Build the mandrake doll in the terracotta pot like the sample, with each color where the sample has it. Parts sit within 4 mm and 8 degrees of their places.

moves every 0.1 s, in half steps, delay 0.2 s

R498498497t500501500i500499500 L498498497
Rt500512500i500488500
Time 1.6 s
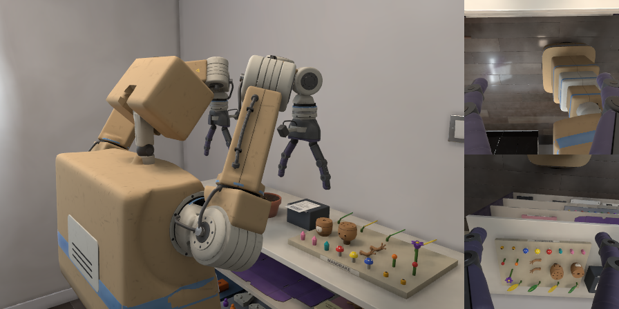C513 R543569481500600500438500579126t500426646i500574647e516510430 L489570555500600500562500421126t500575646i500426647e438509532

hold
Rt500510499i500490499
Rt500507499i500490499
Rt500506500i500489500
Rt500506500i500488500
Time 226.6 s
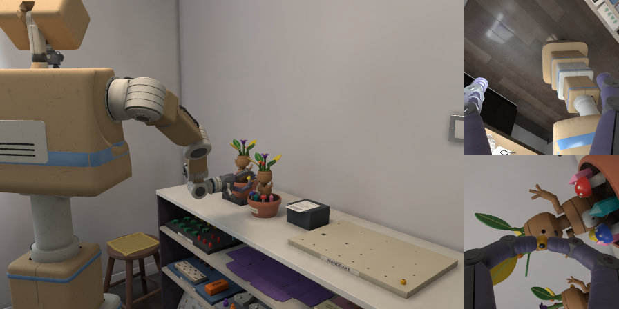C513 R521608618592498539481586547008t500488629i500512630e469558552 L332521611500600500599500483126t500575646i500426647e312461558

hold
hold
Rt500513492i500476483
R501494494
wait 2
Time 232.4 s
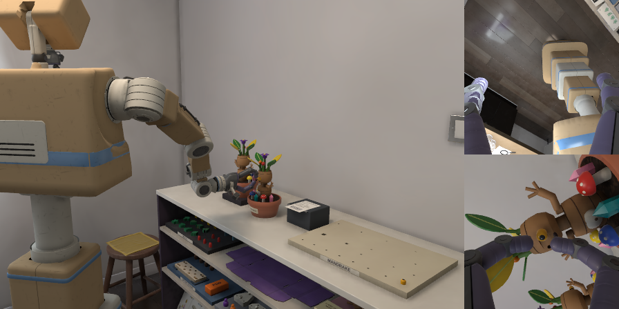C513 R523608620591500542478586546018t500483630i500517630e471557553 L332521611500600500599500483126t500575646i500426647e312461558

R481470435
R486472442
R490478455
R495486472
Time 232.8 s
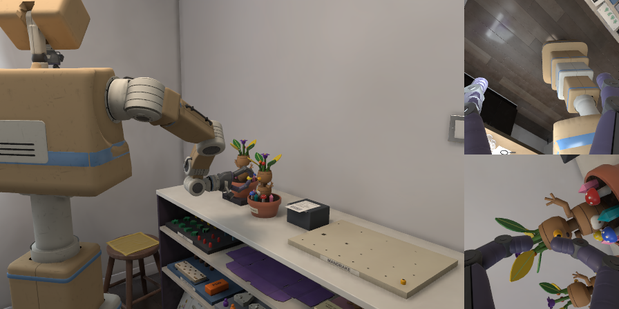C513 R518604608591501542478586546018t500483630i500517630e482555548 L332521611500600500599500483126t500575646i500426647e312461558

R497490485
hold
hold
hold
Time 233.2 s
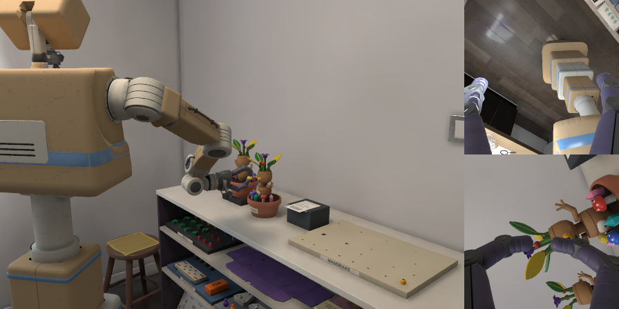C513 R518602604591500542478586546018t500483630i500517630e488556543 L332521611500600500599500483126t500575646i500426647e312461558

hold
B502495496
B506485486
B511472475
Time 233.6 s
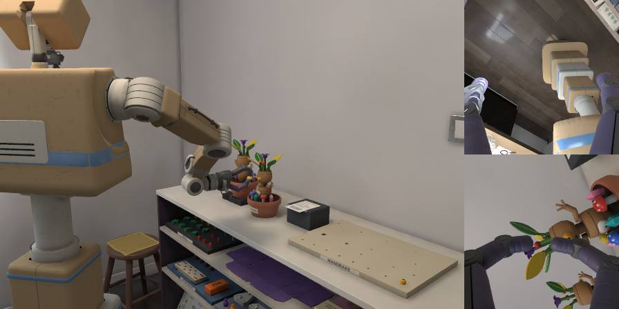C513 R518602603591500541479586546018t500483630i500517630e488556542 L332521611500600500598500483126t500575646i500426647e313461559

B515461465
B519451456
B521445451
B523439446
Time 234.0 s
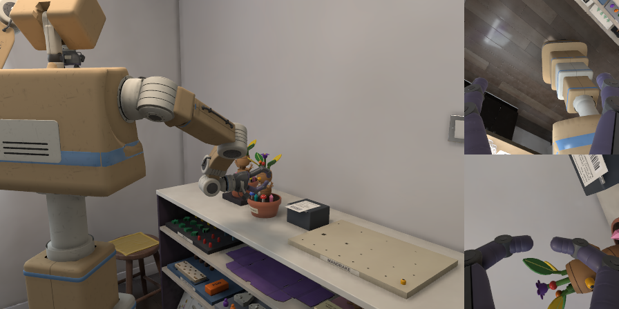C513 R544602592595500532483586548018t500483630i500517630e507556534 L360521618500600500596500473126t500575646i500426647e336461567

B522439446
B521442448
B520447452
B517456460
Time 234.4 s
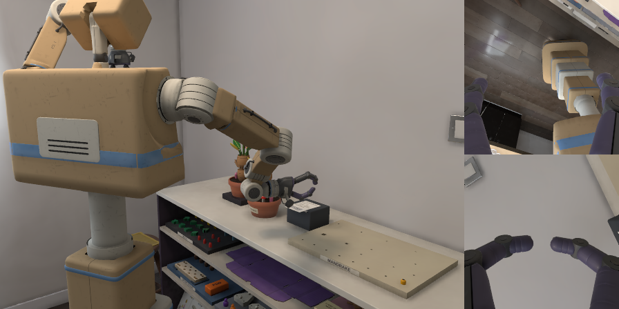C513 R578602572598500519490586550018t500483630i500517630e530556522 L399521622500600500592500460126t500575646i500426647e362461575

B513466469
B508478481
hold
hold
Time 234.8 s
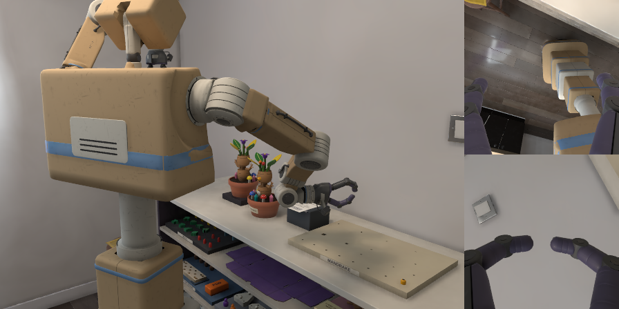C513 R603602553600500509495586550018t500483630i500517630e552556506 L431521622499600500587500451126t500575646i500426647e391460579

hold
hold
hold
hold
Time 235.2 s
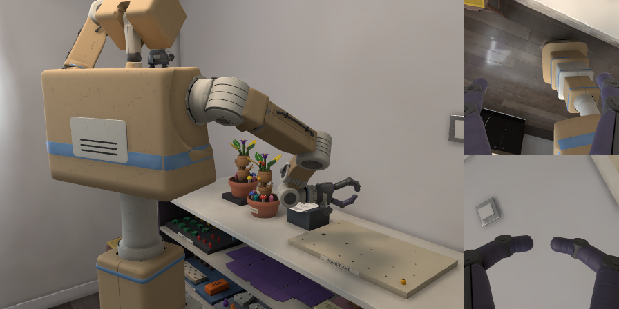C513 R603601552600500508496586550018t500483630i500517630e554556504 L430521622500600500587500450126t500575646i500426647e394460580

hold
hold
hold
hold
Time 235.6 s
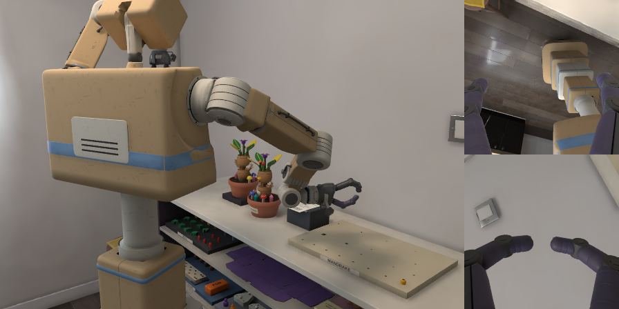C513 R604602552600500508496586550018t500483630i500517630e554556505 L432521622500600500587500450126t500575646i500426647e395461579

R500498497
R509502489498500501500
R520510476495502503500
R539520458482504515500
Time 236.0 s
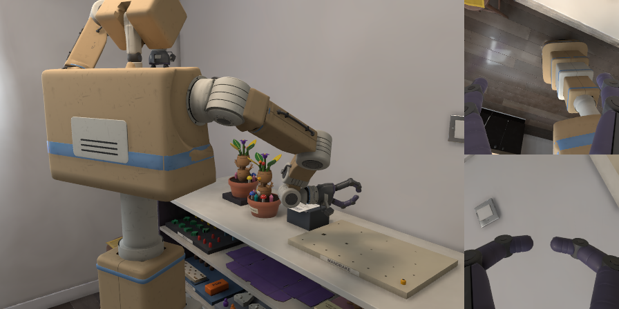C513 R604602552600500508496586550018t500483630i500517630e554556505 L431521622500600500587500450126t500575646i500426647e395461579

R556530444466508529500
R568536430452512543500
R569538422443512555500
R564538411446510565500
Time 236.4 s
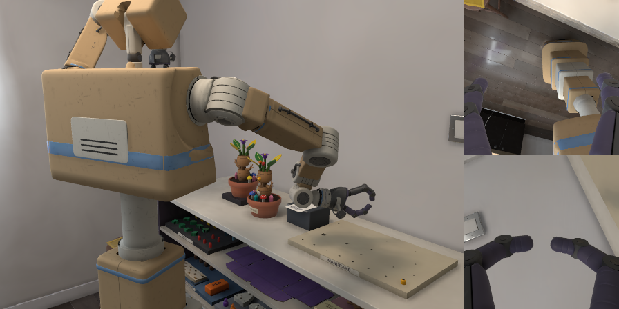C513 R614608542599516503484592535018t500483630i500517630e558553501 L431521622500600500587500450126t500575646i500426647e395461579

R556538402452508573500
R544538393461504579500
R528536390474500582500
R508532384487494585500
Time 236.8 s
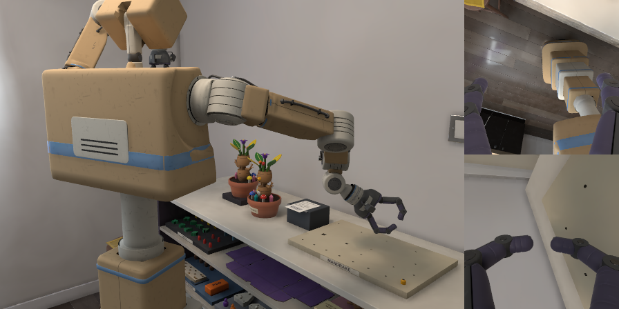C513 R628620519576561481437578500018t500483630i500517630e567540491 L432521622500600500587500450126t500575646i500426647e395461579

R488528383498490584500
R465518388512486580500
R446508403524484571500
R433504422526486555500
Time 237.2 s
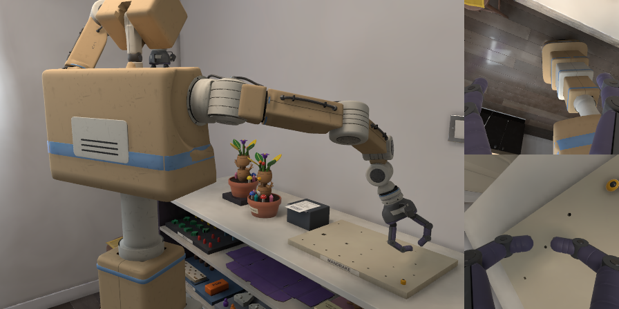C513 R628627498537591480407536493018t500483630i500517630e569535481 L432521622500600500587500450126t500575646i500426647e395461579

R431506444525490539500
R446522465515494524500
R467540481506498513500
R483542493
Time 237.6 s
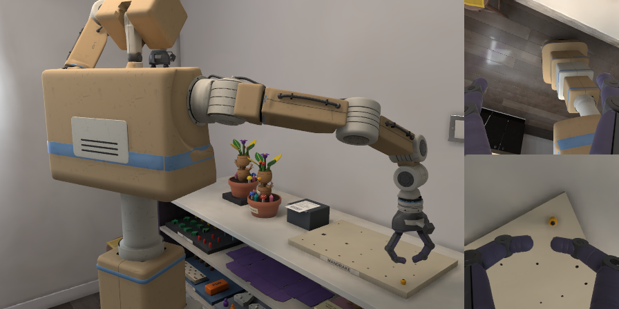C513 R614630483502600499401502488018t500483630i500517630e569533464 L431521622500600500587500450126t500575646i500426647e395461580

R490530497501500502500
hold
R494500499
hold
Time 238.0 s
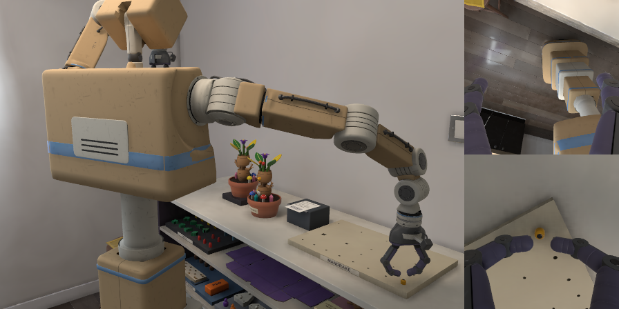C513 R612637482500600500401500487018t500483630i500517630e569536465 L432521622500600500587500450126t500575646i500426647e395461580

hold
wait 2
R496496501
R497496502
hold
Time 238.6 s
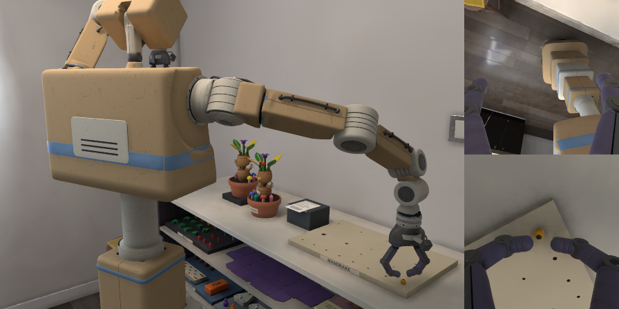C513 R612637482500600500401500487018t500483630i500517630e569536465 L432521622500600500587500450126t500575646i500426647e395461580

hold
hold
R497502500
R497510500
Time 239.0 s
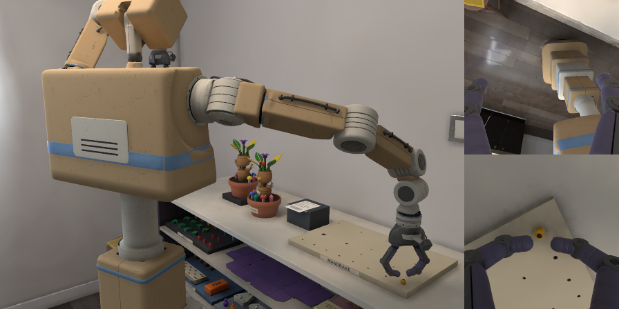C513 R612637483500600500401500487018t500483630i500517630e569537466 L432521622500600500587500450126t500575646i500426647e395461580

R499518498
R498520501
R497516500
R497508500
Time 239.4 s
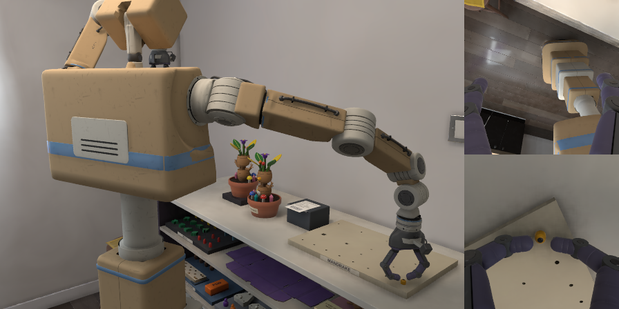C513 R612641482500600500401500487018t500483630i500517630e569539468 L432521622500600500587500450126t500575646i500426647e395461580

R498502497
hold
R496496501
hold
